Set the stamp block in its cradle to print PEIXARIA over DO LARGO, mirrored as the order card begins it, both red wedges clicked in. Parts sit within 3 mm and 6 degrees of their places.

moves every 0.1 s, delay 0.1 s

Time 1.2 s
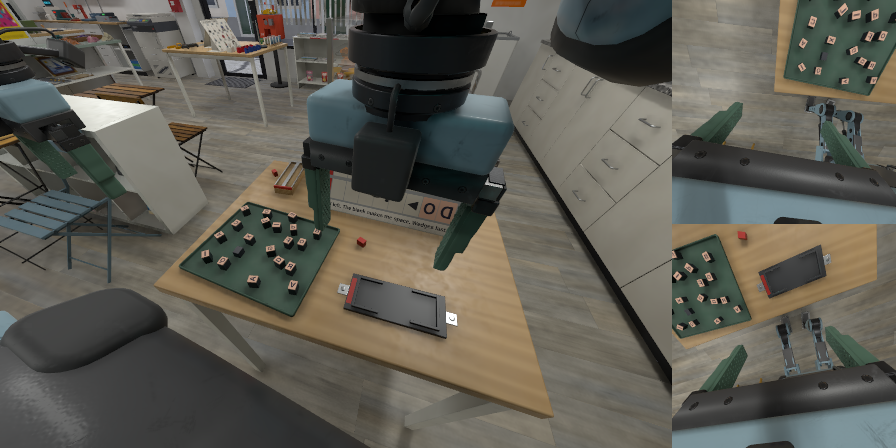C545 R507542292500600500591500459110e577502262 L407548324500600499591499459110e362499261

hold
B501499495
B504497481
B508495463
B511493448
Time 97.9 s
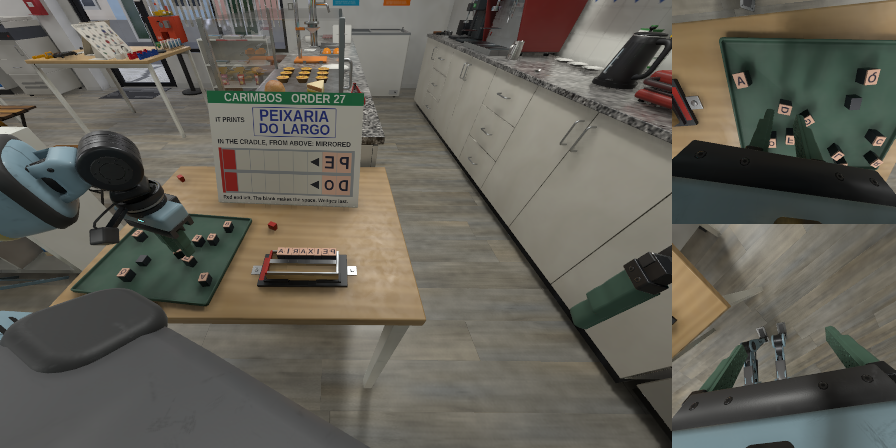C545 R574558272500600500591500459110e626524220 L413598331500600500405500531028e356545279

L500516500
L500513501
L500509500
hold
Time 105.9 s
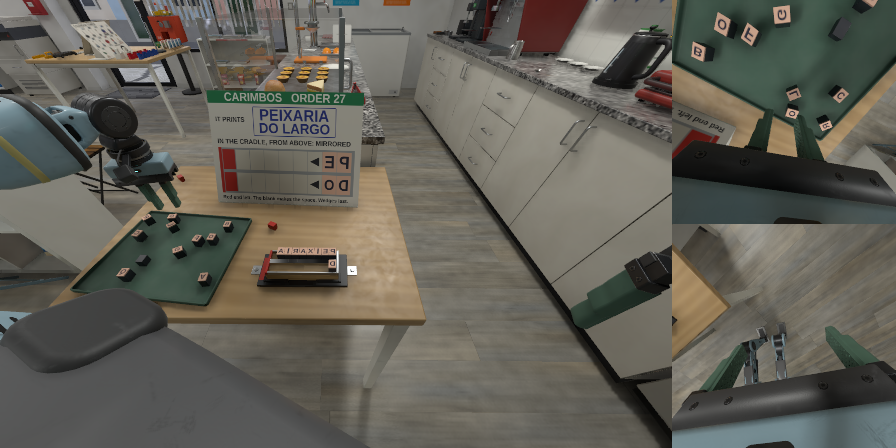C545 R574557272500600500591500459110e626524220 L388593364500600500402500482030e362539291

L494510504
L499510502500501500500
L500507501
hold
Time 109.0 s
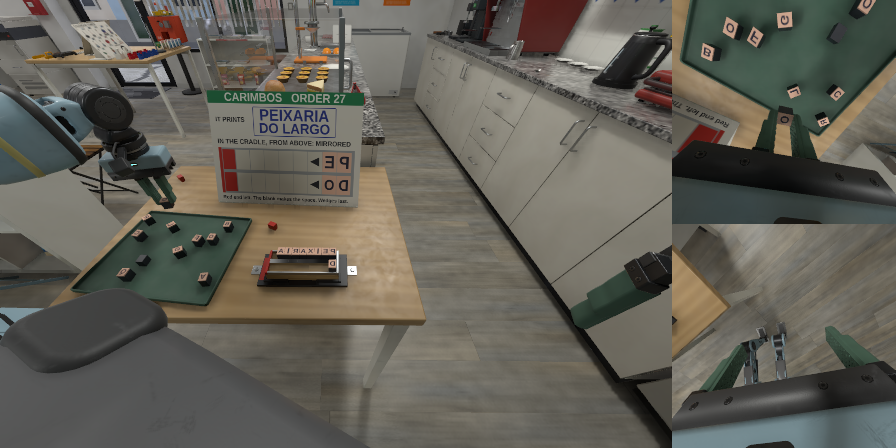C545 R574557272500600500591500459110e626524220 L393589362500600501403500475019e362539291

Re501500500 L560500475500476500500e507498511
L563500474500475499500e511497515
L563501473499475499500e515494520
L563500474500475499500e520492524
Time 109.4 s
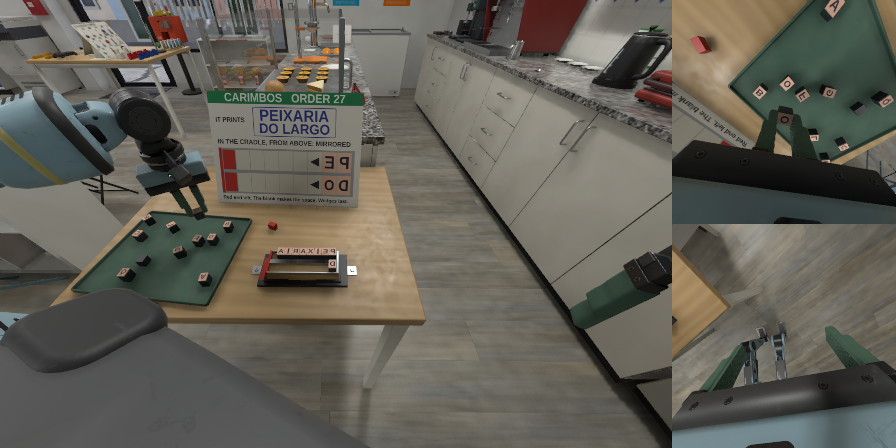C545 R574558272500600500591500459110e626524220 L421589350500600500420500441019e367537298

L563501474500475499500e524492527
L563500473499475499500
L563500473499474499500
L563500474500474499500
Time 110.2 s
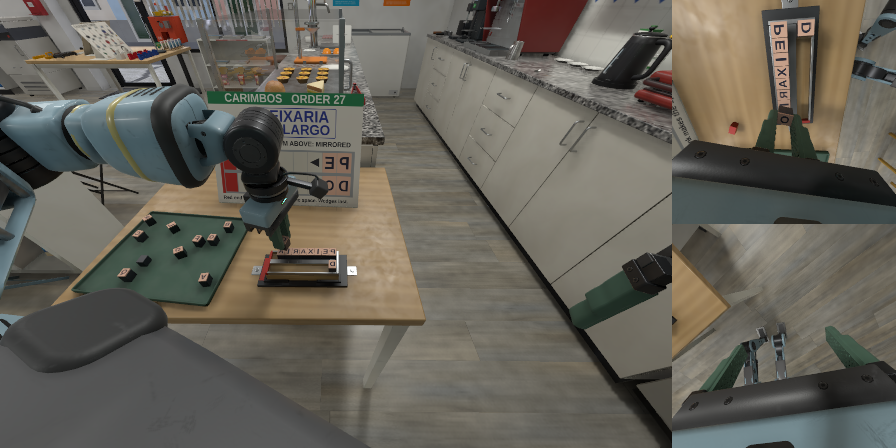C545 R574558273500600500591500459110e626524220 L472589330500600500475500403019e396529321

L535500485500485500500e534493511
L521502492500490500500e521497506
L510506496e511501503
L503511499500499499500e503506502
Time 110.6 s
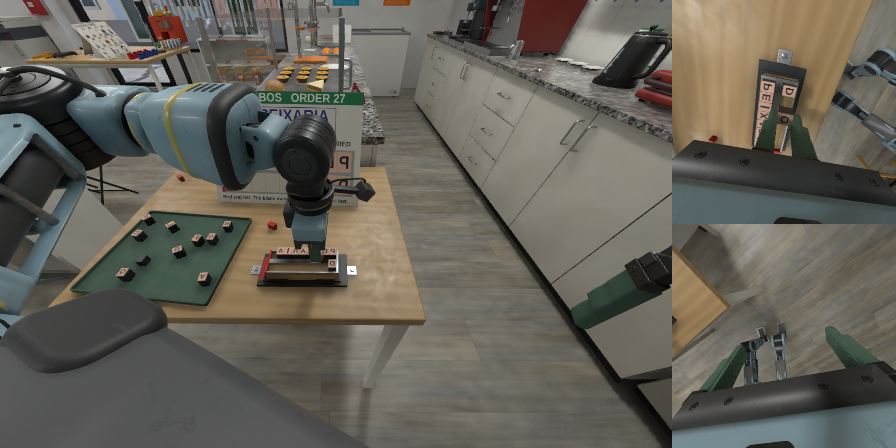C545 R574557272500600500591500459110e625524220 L488589323499600500498500400019e412525326

L501514500
L500512500
L499509500
hold
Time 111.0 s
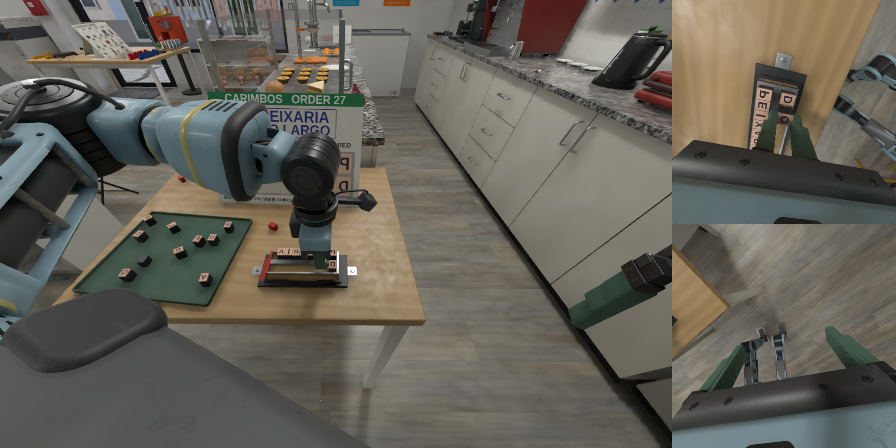C545 R574558273500600500591500459110e626524220 L488595323500600500499500400019e413529327

hold
L500500500
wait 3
L501502501500499500500
L502503501
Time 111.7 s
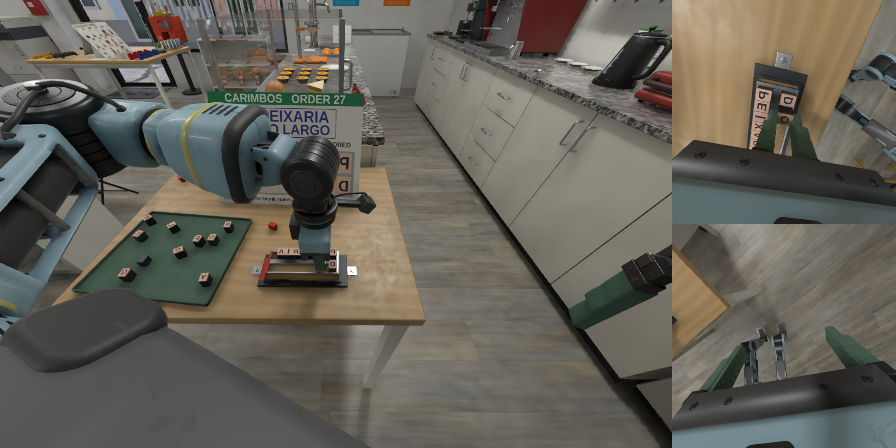C545 R574558273500600500591500459110e626524220 L488596323500600500499500400019e412529327

L502504500
L501505500
L501505500
L501505500
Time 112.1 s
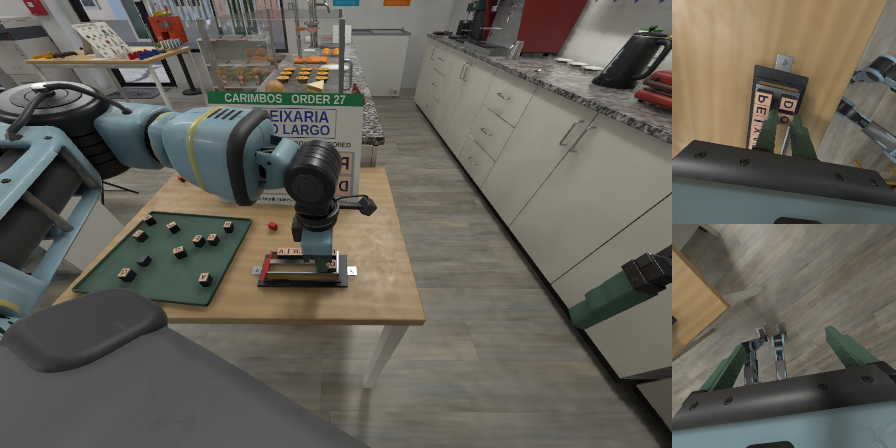C545 R574558273500600500591500459110e626524220 L489598323500600500499500400019e413530327

L501505500
L501504500
hold
hold
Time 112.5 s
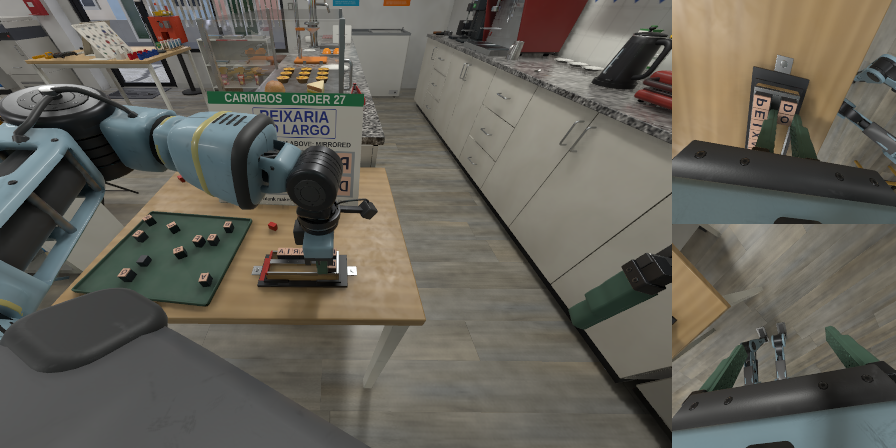C545 R574558273500600500591500459110e626524220 L489599323500600500499500400019e414530327

L500500500500500500510
L500500500500500500503
hold
L500497500
L500493500
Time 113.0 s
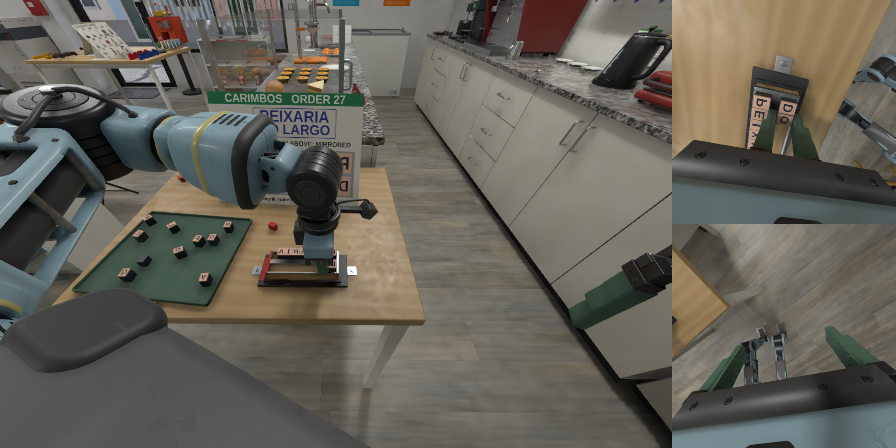C545 R574558273500600500591500459110e626524220 L489599323500600500499500400022e414530327

L500488500
L499485500
L496488501e495497498
L490494501e489501497
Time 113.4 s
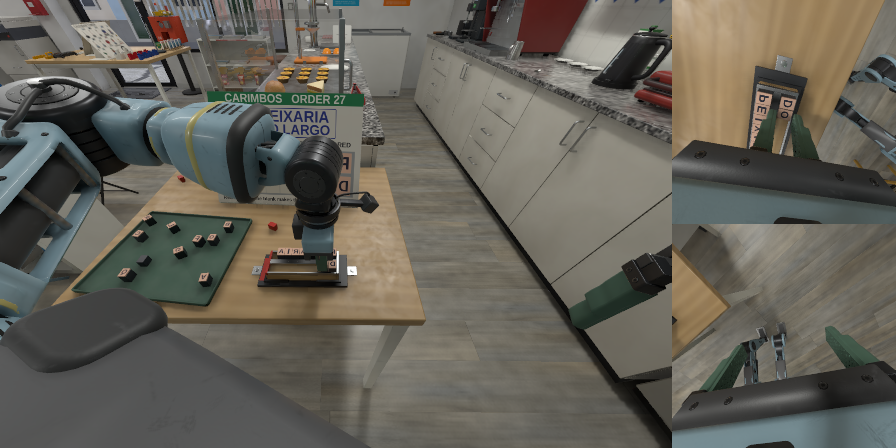C545 R574558273500600500591500459110e626524220 L489595323500600500499500400022e414528327

L477499501e477505494
L463499503500500500508
L448501505
L438501505
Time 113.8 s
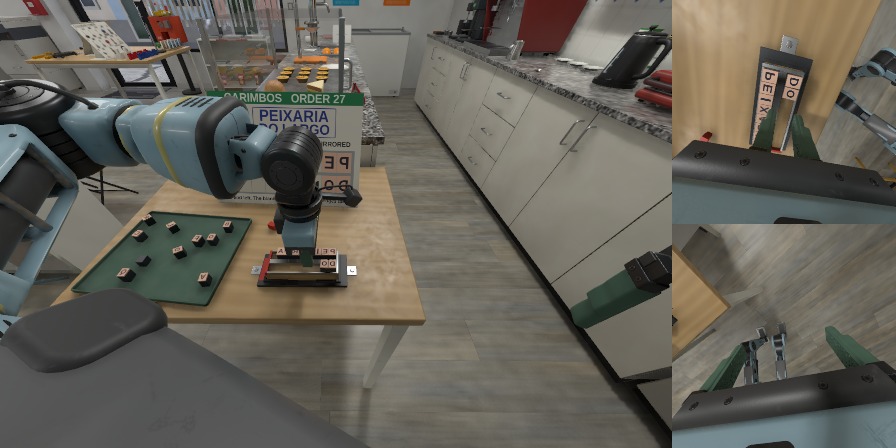C545 R574558273500600500591500459110e626524220 L477593324500600500499500400030e398529322

L433499505e437514463
L431500505
L430501506
L430500506
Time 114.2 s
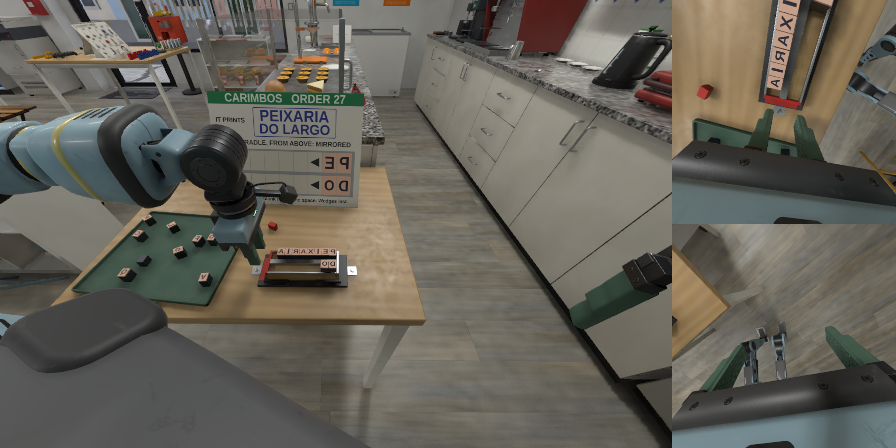C545 R574558273500600500591500459110e626524220 L452593326501600500499500400030e377534309

L430500506
L430500506500501501500
L430500506
L431500506e480518452
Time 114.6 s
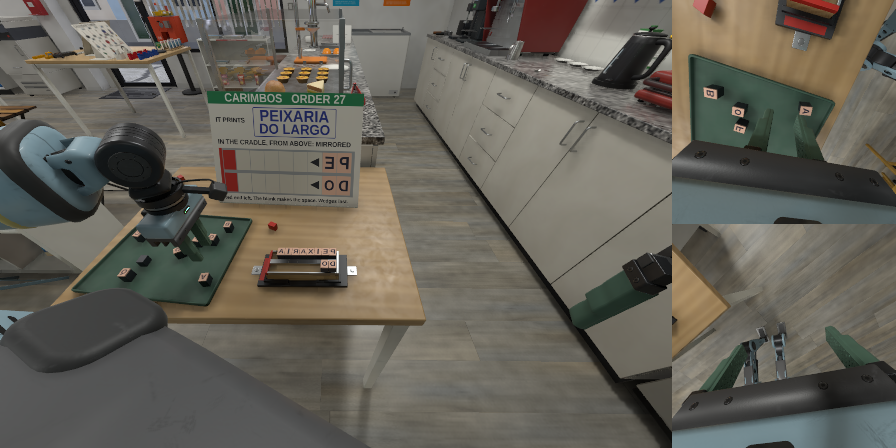C545 R574558273500600500591500459110e626524220 L422593328501600500499500400030e359542285

L433500506e486513458
L438500506
L452500505
L466501504
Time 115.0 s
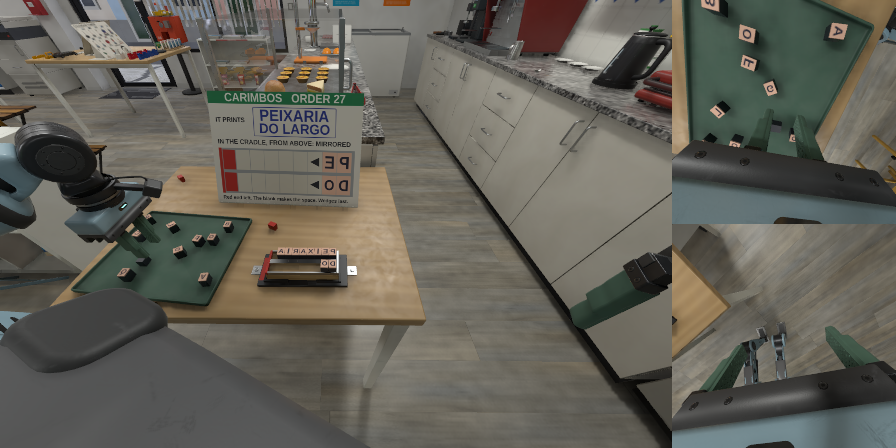C545 R574558272500600500591500459110e626524220 L392593330501600499498500400030e352549265

L481505503
L491510502
L497510501
L499507500
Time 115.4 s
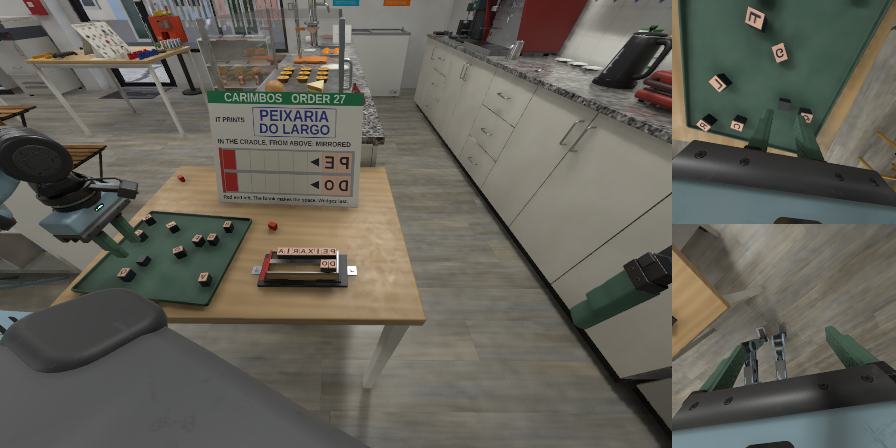C545 R574558272500600500591500459110e626524220 L384596330500600499498499400030e351550262

hold
L501501500
hold
hold
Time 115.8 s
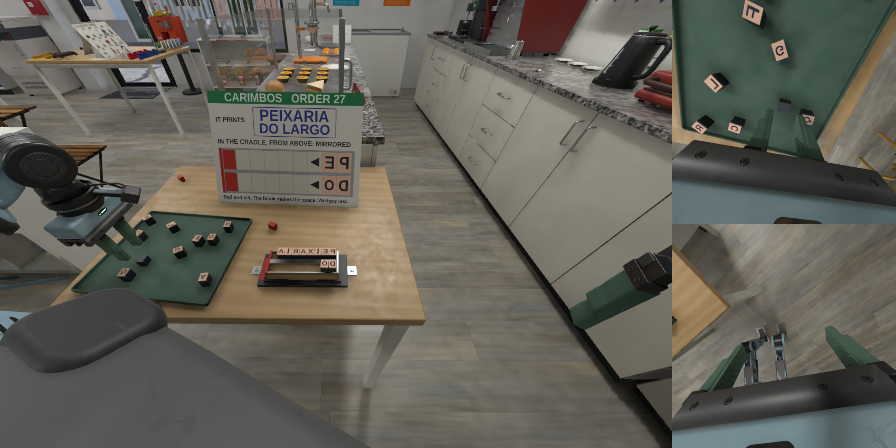C545 R574558272500600500591500459110e626524220 L384597330500600500498500400030e351550262

hold
L500506500
L500512500
L500515500
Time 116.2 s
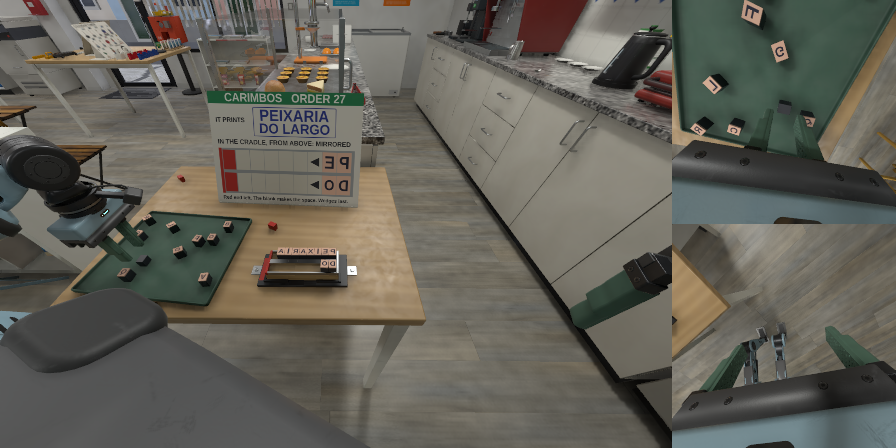C545 R574558272500600500591500459110e626524220 L384599330500600500498500400030e351550262

L500515501
L500513500
L500509500
L500505500
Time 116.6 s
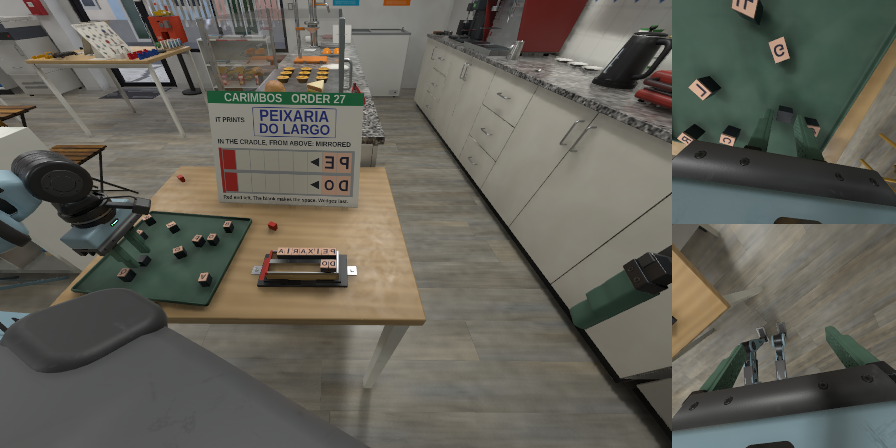C545 R574558272500600500591500459110e626524220 L385605331500600500498500400030e351551262

L500502500501500500483
hold
hold
hold
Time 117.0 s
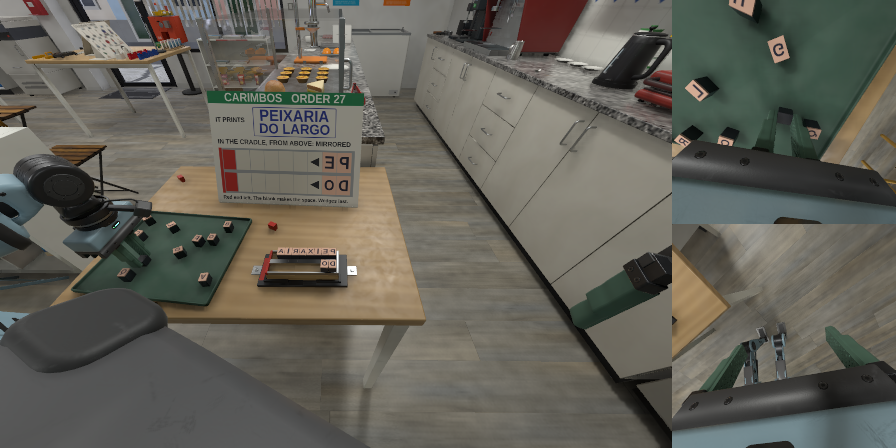C545 R574558272500600500591500459110e626524220 L384606331500600500498500400019e351551261

L500499500
L500497500499500500493
L500494500500500500504
L500485500
L500477500
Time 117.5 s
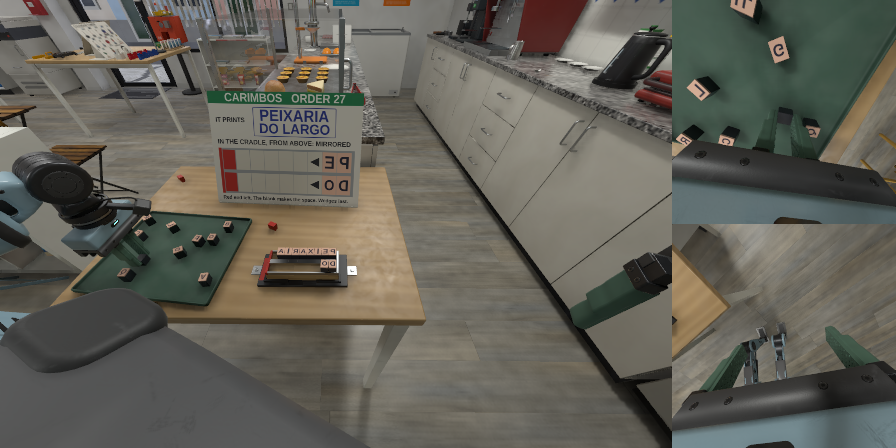C545 R574558272500600500591500459110e626524220 L384604330500600500498500400019e351551261

L500471500e500496503
L502471500e501494507
L508478499
L518487498
